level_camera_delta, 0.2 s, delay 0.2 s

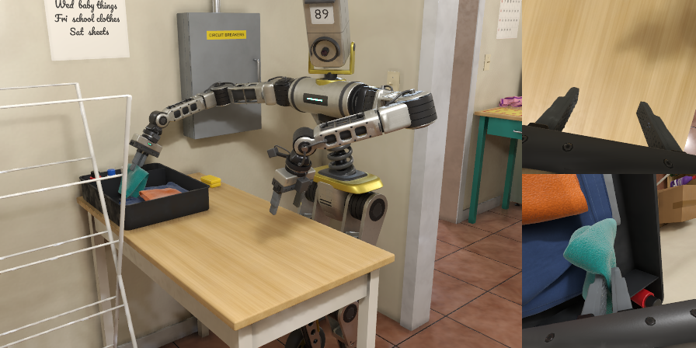R -484 500 1805, -44 84 -33, -67 -55 -51, 8. L 63 475 1307, -22 94 26, 76 0 64, 80. Base. Camera 631, 0 28 96, 100 1 0

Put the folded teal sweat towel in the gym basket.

R515510513501500500497 L500500500 B500500500
